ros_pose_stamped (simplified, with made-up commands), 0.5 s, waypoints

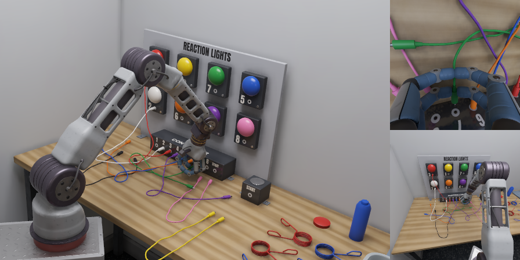R 650 -476 25, 22 16 -96, 76 59 27, 0, tips 18 -6 129, 18 5 129, -18 9 129, -18 -12 129. Base. Camera -925 -73 893, 89 -24 -39, -23 -97 8
pose: {position: {x: 0.6502, y: -0.4759, z: 0.0252}, orientation: {x: 0.436, y: 0.889, z: 0.121, w: 0.063}}
gripper: {position: 0.0000}
thumb: {thumb_x: 0.0180, thumb_y: -0.0061, thumb_z: 0.1292}
index: {index_x: 0.0184, index_y: 0.0046, index_z: 0.1293}
middle: {middle_x: -0.0184, middle_y: 0.0093, middle_z: 0.1288}
ring: {ring_x: -0.0184, ring_y: -0.0121, ring_z: 0.1291}
base: {forward: 0.0000, left: 0.0000, turn_left: 0.000}

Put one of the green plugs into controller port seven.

pose: {position: {x: 0.6615, y: -0.4888, z: 0.0232}, orientation: {x: 0.437, y: 0.889, z: 0.121, w: 0.063}}
thumb: {thumb_x: 0.0183, thumb_y: 0.0128, thumb_z: 0.1134}
index: {index_x: 0.0184, index_y: -0.0242, index_z: 0.1027}
middle: {middle_x: -0.0184, middle_y: -0.0195, middle_z: 0.1042}
ring: {ring_x: -0.0184, ring_y: 0.0173, ring_z: 0.1052}
